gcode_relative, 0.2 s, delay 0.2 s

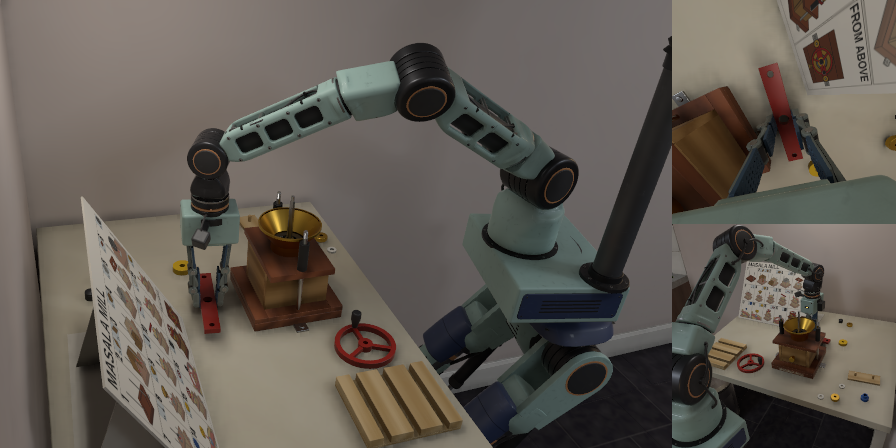R 636 43 36, 0 0 -100, 100 9 0, 28. Camera 648 1057 783, -19 -85 -50, -98 16 11

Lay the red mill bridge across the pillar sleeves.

G91 G1 X-2.6 Y-1.0 Z43.4 A0.0 B0.0 C0.0 S16.0
